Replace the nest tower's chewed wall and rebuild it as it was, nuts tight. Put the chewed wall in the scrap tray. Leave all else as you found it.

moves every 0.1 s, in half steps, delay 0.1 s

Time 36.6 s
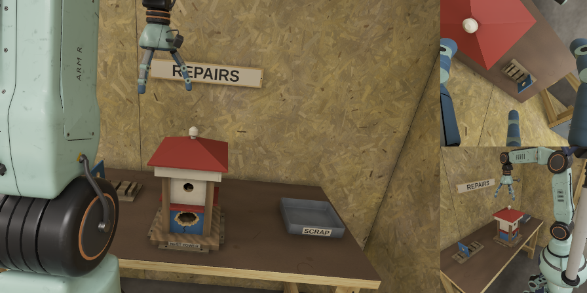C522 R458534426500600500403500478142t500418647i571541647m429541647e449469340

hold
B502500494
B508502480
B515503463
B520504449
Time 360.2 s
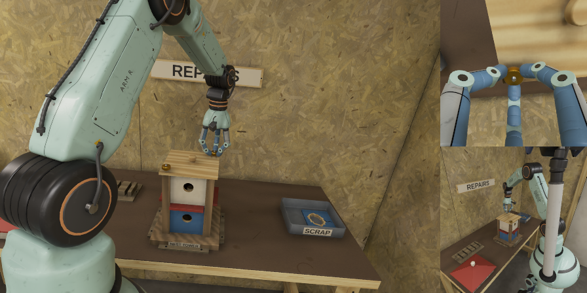C522 R500590451500600500435501576019t500483646i516508646m485509646e465486383

R500498500502604501500
R500498500500606500500
R499500502500606500500
R499500502500604500500
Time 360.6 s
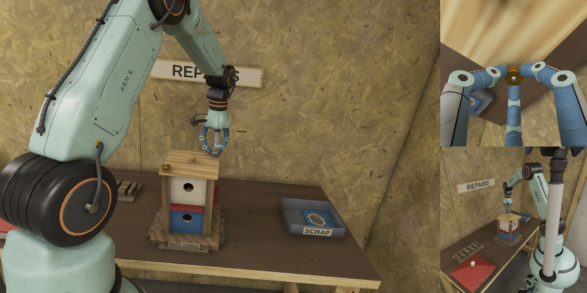C522 R500590451500600500510500599019t500483646i516508646m485509646e465486383

R500498500500606500500
R500498500500608500500
R500498500500604500500m520486487
R500500500500604500500
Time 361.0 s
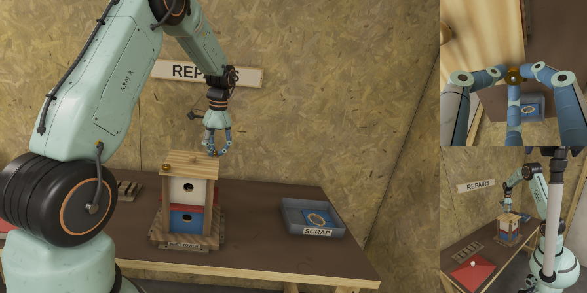C522 R500590451500600499579501561019t500483646i516508646m485509646e465486383

R500500500501606498500
R500498500501604498500
R500498500502606501500
R500500500502606501500
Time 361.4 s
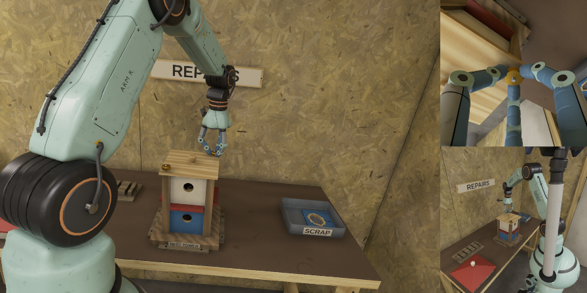C522 R500590451500600499599500486019t500483646i515508646m485509646e465486383

R500500500500602500500
R500498500500584500500i476489485m520485486
R500498500500560500500
R500500500500532500500
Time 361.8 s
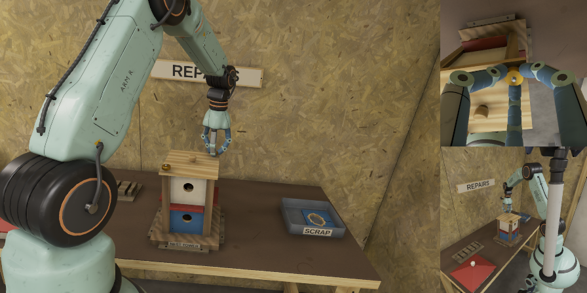C522 R500590451499600500568501426019t500483646i516507646m486510646e465486383

R500500500500510500500i475491486m518483487
hold
hold
Rt500509496i486496494m509491494
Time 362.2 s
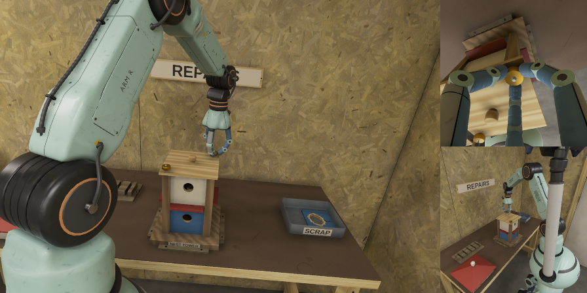C522 R499590451499600500561501421020t500483646i517507646m486511646e465486383

Rt500499500i499500500m501500500
Rt500498500i502501500m498501500
Rt500496500i503502500m496502500
Rt500491500i507505500m491503500
R500500500t500491500i507506500m490503500
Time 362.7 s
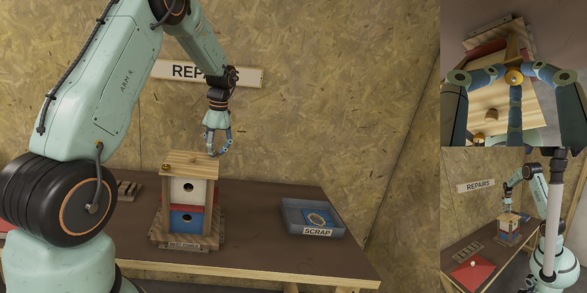C522 R500590451499600500561500421029t500477646i521509646m482513646e465486383

Ri505505500m493502500
Rt500498500i502503500
R500488500
R500468500m499499501
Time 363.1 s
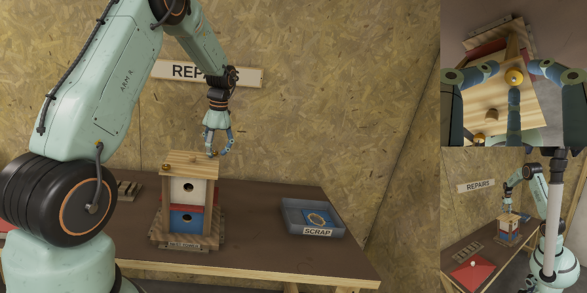C522 R500588451499600500561500421042t500471646i525514647m475515646e465486382

R487456498
R465456493500496500500
R433466490500490500500
R401486483500484500500
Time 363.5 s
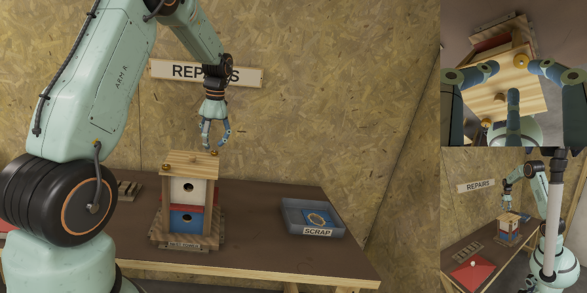C522 R492580450499600500564501423042t500471646i525514647m474514647e460481377

R384502481500480500500
R379512481500478500500
R378520480499476502500
R380524479499476502500
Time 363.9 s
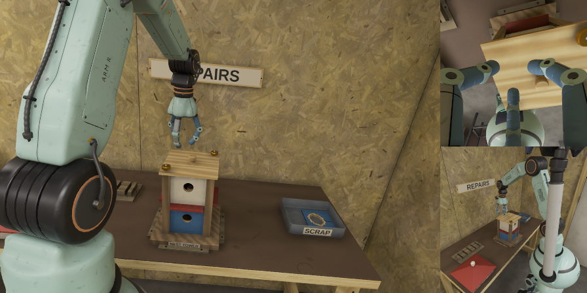C522 R466582445500600500576500434042t500471646i525514647m474514647e450476371

R382524480499478502500
R382526480499478502500
R381528482499476502500
R381530482499476502500
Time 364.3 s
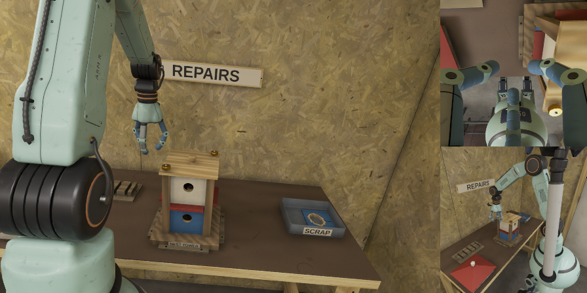C522 R440588440500600500586500449042t500471646i525514647m474514647e443475370

R381532482499476502500
R382534480499478502500
R382534480501478503500
R384534481501478503500
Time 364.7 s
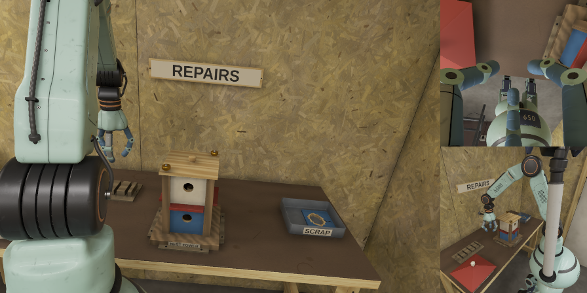C522 R413595436500600500594500465042t500471646i525514647m474514647e435477372

R386536482499478502500
R383540483499476502500
R384540481501476503500
R384542481501476503500
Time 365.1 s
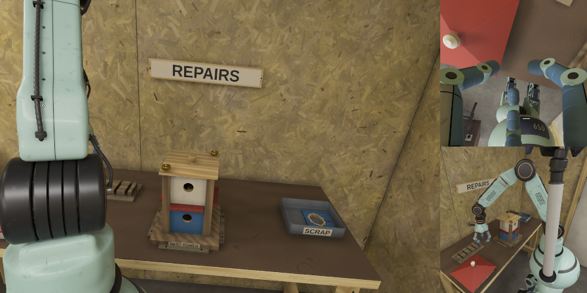C522 R388604431500600500598500482042t500471646i525514647m474514647e423482378

R387546483499478502500
R396550485499482502500
R415548486501486503500
R450542492
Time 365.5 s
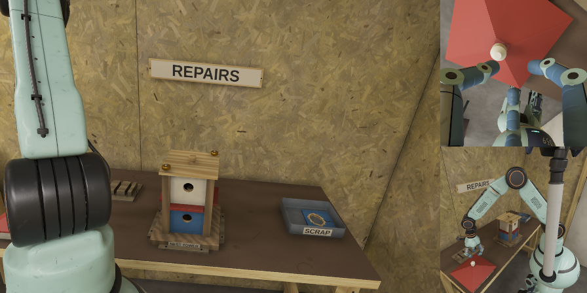C522 R366614427500600499600500497042t500471646i525514647m474514647e409491382

R479530498
R494514499500500500500
hold
hold
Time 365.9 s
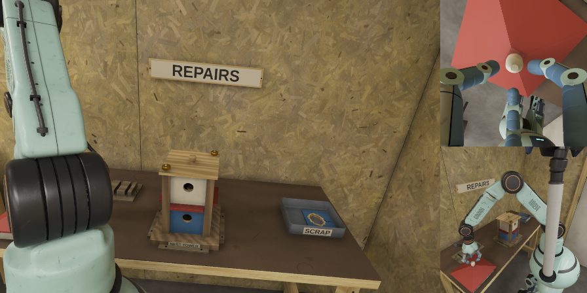C522 R363618427500600500600500497042t500471646i525514647m474514647e406493384

hold
R502514501
R501528503502498501500
R501534503
R502532501
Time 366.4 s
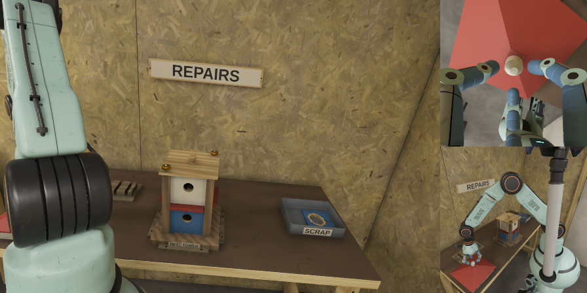C522 R363622427500600500600500498042t500471646i525514647m474514647e405496386

R500528500
R500522500
R500512500
hold
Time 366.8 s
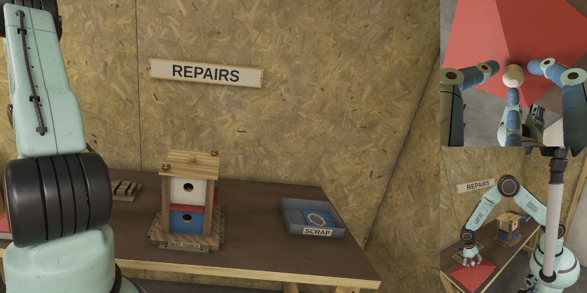C522 R363628427500600500600500498042t500471646i525514647m474514647e403498388

hold
Rt500504500i496498500m505498500
hold
Rt500504500i496498500m505497500
Rt500504500i496498500m505497500
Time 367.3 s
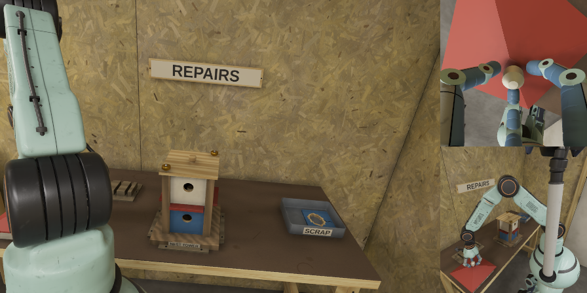C522 R363628427500600500600500498035t500475646i522513647m478513647e403498388

Rt500504500i496498500m505497500
Rt500504500i496498500m505497500
Rt500504500i496498500m505497499
Rt500499500i496498500m501500499
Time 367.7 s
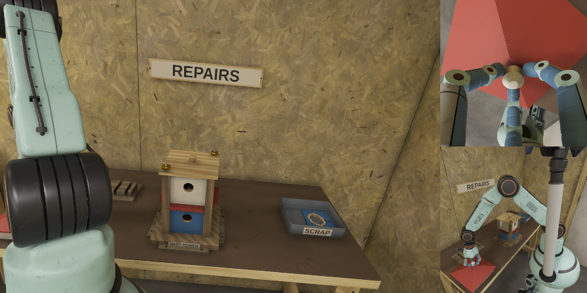C522 R363627427500600500600500498025t500479647i518510647m483510648e403498388

Rt500504498i494497497m507496496
Rt500515493i482490490m520489489
Rt500520490i477487485m526485484
Rm525486485
R500496500t500518491m524486485
R500478500
R500454500t500519491i477487485m525485484
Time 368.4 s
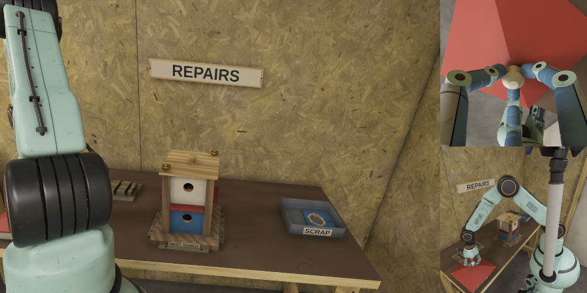C522 R363627427500600500600500498022t500480646i516509646m484509646e404497387

R504422500500492500500t500521489i474485482m528484481
R509394500500482500500t500524487i471484479m531482478
R518382500500472500500t500525486i470483477m532481476
R527382500500466500500
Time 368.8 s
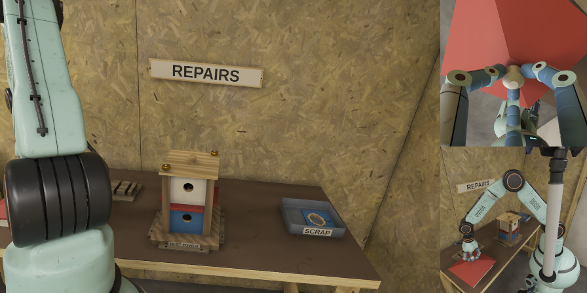C522 R364609427499600501600501507021t500481646i516509646m485509646e412487379

R539386502498464499500
R550390503498464499500
R565398504500464500500
R574406504500464500500
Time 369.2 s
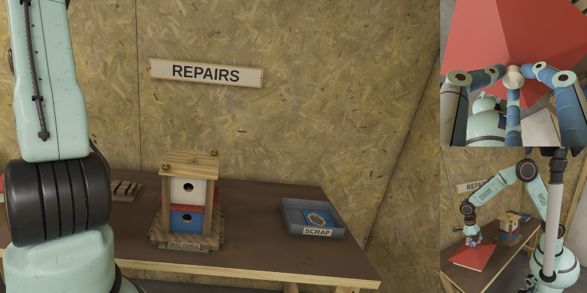C522 R376582428499600500593501537021t500481646i516509646m484509646e424477368

R585414505498464499500
R594424506499464497500
R602436507501464498500
R606444507500464500500
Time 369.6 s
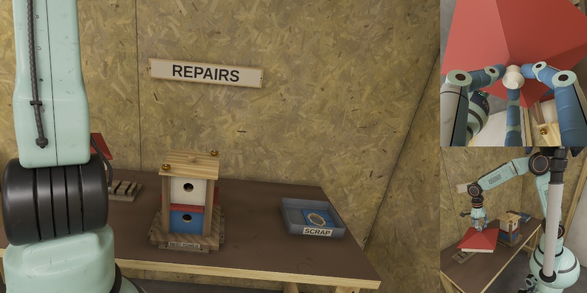C522 R393567429499600500581501559021t500481646i516509646m484509646e435471358

R611454508498464499500
R614460507499464497500
R615466508501464498500
R615472508501464498500
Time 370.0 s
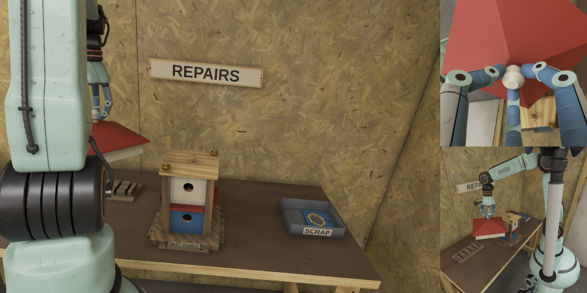C522 R417557431498600500562501579021t500481646i516509646m484509646e442468350

R617478508501466498500
R620482508501464498500
R620488508499464497500
R620492508499464497500
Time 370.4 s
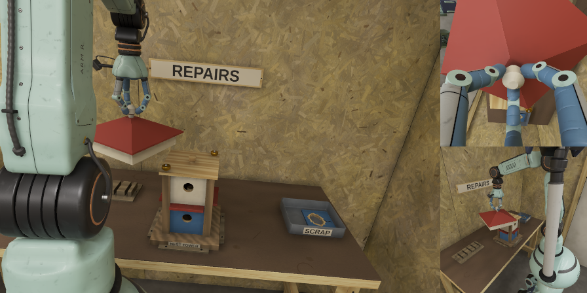C522 R443553432498600500538501592021t500481646i516509646m484509646e444468348

R622496509501464498500
R622500509501466498500
R617510508499470497500
R604518508499476497500
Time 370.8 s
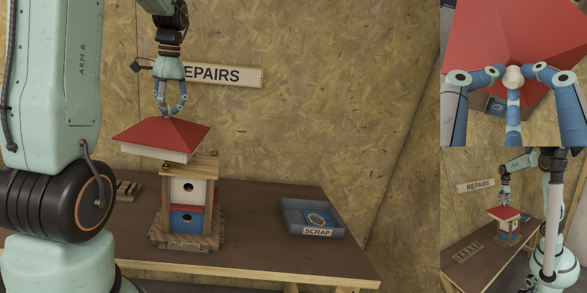C522 R469553434498600499512501599021t500481646i516509646m484509646e448469354

R571526505501486498500
R537530503
R513520500
hold
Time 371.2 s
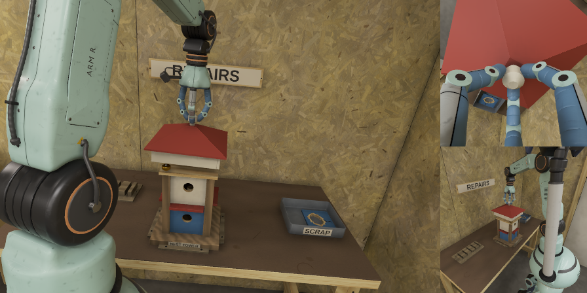C522 R482558435498600499503501600021t500481646i516509646m484509646e451471358

R502498501
hold
R500498500
hold
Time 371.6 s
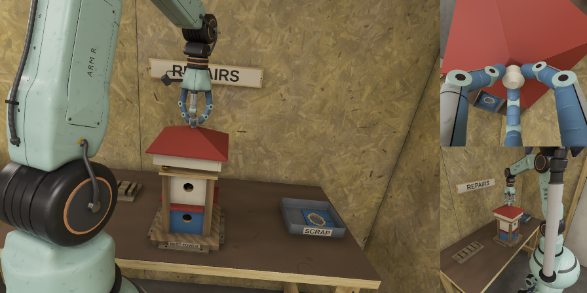C522 R482559435499600499504501600021t500481646i516509646m484509646e451471358

R500498500500498500500
R502500501
R504506500500498500500
R503510499
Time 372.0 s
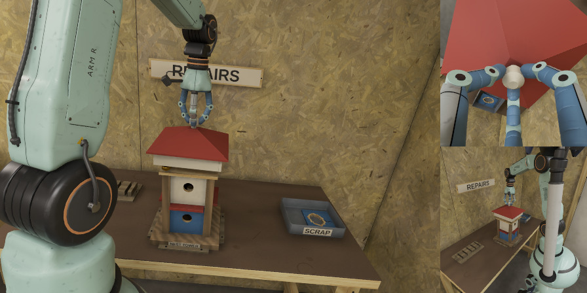C522 R483560435499600499502501600021t500481646i516509646m484509646e451471359

R500514500
R498516499
R498516499
R500514500
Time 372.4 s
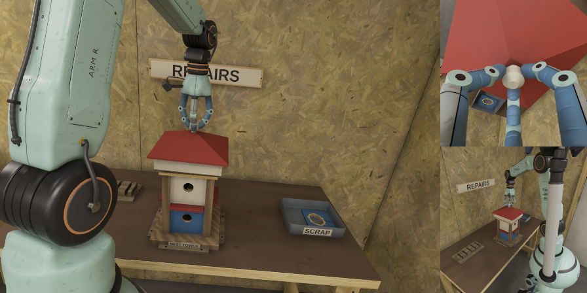C522 R483564435499600499502501600021t500481646i516509646m484509646e452471360

R500512500
R500510500
R500510500
R500508500
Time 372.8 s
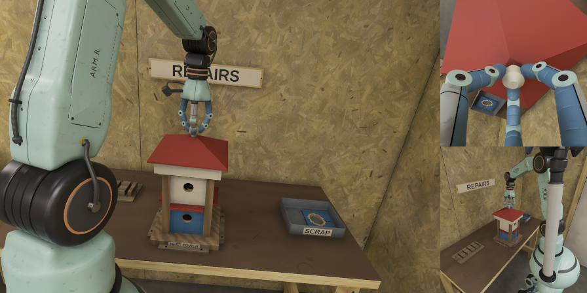C522 R483567435499600499502501600021t500481646i516509646m484509646e452472361

R500506500
Ri470483478m531482477
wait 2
R501500498t500513494i483491491m517490491
Rt500499500i499500500m501500500
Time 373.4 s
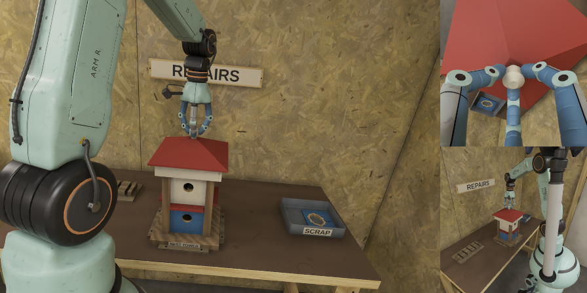C522 R483567435499600499502501600021t500481646i516509646m484509646e452472361

Rt500498500i502501500m498501500
R500502500t500496500i503502500m497502500
Rt500490500i509505500m490506500
Rt500476500i521512500m478513499
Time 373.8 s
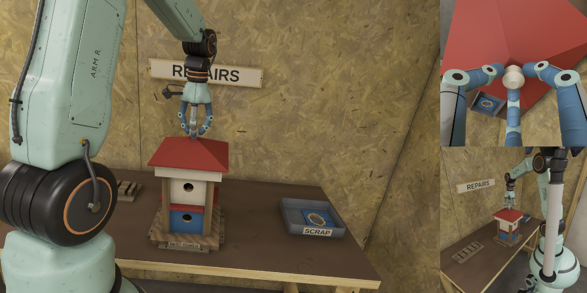C522 R483568435499600499502501600032t500475646i521512646m480512647e452472361

Rt500471500i526515500m473515499
Rt500480500i519511500m480511500
Rm490506500
hold
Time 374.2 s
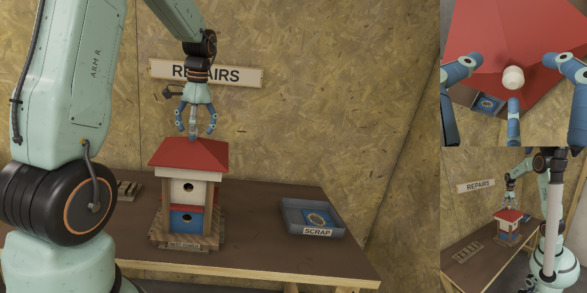C522 R483568435499600499502501600088t500448646i545526647m455526647e452472361

hold
hold
R500490500
R500474500
R499456497
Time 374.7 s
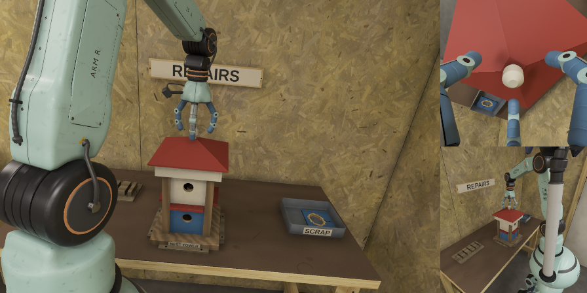C522 R483564435499600499502501600089t500448646i545526647m454526647e452471360

R499444493
R499438479
R499440459
R499448441
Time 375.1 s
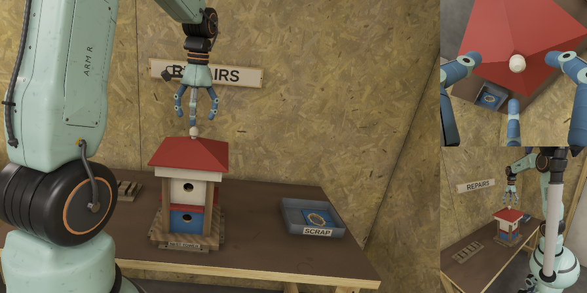C522 R483552430499600500502500600089t500448646i545526647m454526647e449469353

R496460428
R496470424
R496478421
R497486427
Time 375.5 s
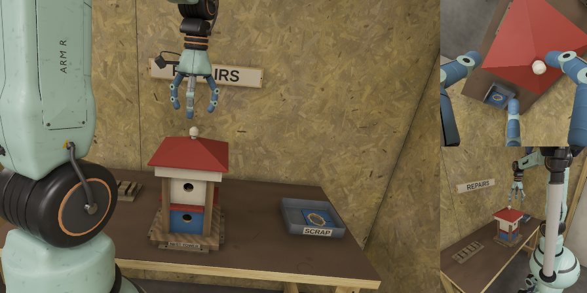C522 R482544411499600500502500600089t500448646i545526647m454526647e442466338

R499492441
R499496463
hold
hold
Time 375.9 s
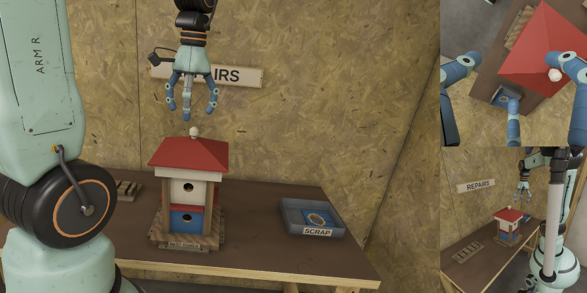C522 R482544405499600500502500600089t500448646i545526647m454526647e438466332

hold
hold
hold
hold
